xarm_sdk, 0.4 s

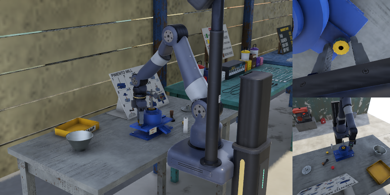R 476 -19 96, 0 0 -100, -81 58 0, 37. Base. Camera -799 1441 817, 62 -73 -29, -77 -64 -1
arm.set_servo_cartesian([475.5, -18.6, 95.7, -180.0, -0.3, -125.4])
arm.set_gripper_position(288)
base.move(0.0, 0.0, 0.0)

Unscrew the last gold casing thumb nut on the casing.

arm.set_servo_cartesian([475.6, -18.4, 96.1, -179.9, 0.0, -168.2])
arm.set_gripper_position(2)
base.move(0.1, 0.2, 0.0)
